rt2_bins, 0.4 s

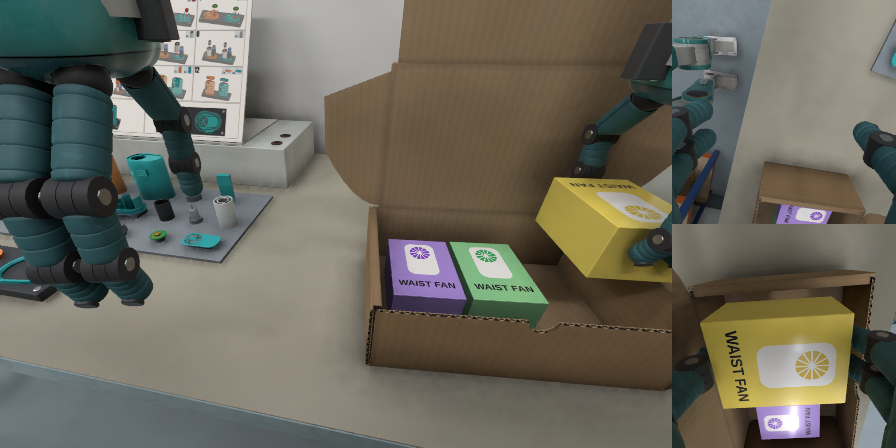R 407 -240 128, 0 -1 -100, -99 11 0, 84, tips 0 -53 145, 12 48 147, -12 48 147. L 363 121 150, 1 0 -100, 100 6 1, 102, tips 0 60 145, 12 -58 147, -12 -59 147. Base. Head 0 33. Camera 197 0 253, 84 0 -55, 0 -100 0

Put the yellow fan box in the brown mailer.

0 128 130 128 129 128 129 116 128 128 128 128 128 128 128 128 128 128 128 128 128 128 128 49 128 128 128 128 128 128 128 128 128 128 128 128 128 128
